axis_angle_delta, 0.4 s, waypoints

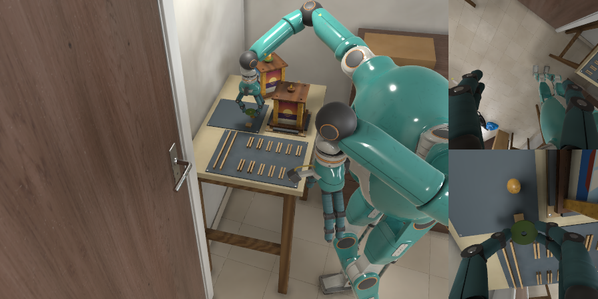R 373 -473 87, -1 1 -100, -84 54 2, 36, tips 0 -27 146, 12 25 147, -12 27 147. L 398 351 417, 0 -1 -100, 0 -100 1, 126, tips 0 75 145, 12 -74 147, -12 -74 147. Base. Camera 671 896 1111, -10 -74 -66, -98 17 -5

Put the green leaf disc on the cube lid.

right position: -3.7 -0.7 10.8; rotation: 0.00 0.01 1.00 25.5; gripper: 2.1; thumb: 0.0 1.2 -0.3; index: 0.0 -0.8 -0.2; middle: 0.0 -1.0 -0.2
left position: 0.0 0.0 0.0
base: 0.0 0.0 0.0
